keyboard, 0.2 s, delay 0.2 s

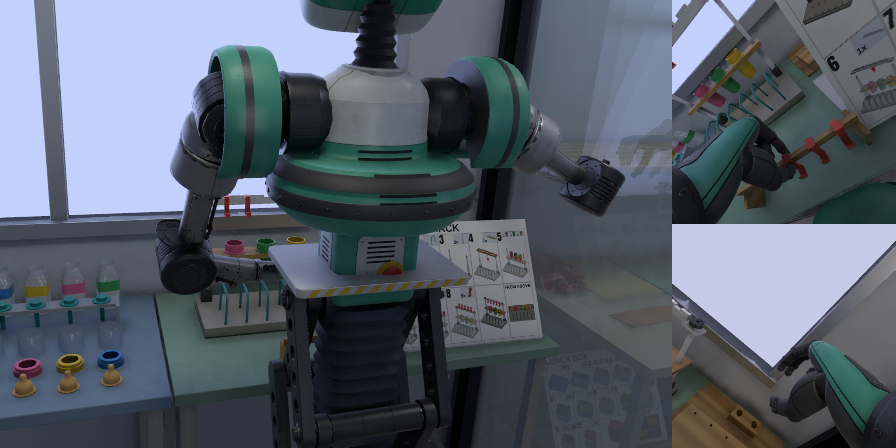R 214 368 1611, -20 91 35, -44 -41 80, 38, tips 15 20 124, 24 73 126, 7 73 125, -9 40 66, -21 39 60. L 40 664 1285, -1 100 0, 32 1 -95, 4, tips 15 -32 124, 16 -58 126, 6 -44 70, -10 -40 62, -21 -40 55. Base. Camera 724, 2 31 95, 100 -6 0

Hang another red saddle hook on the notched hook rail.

L> r3 s1 x4 middle 0 0 -2 little 0 -1 -2
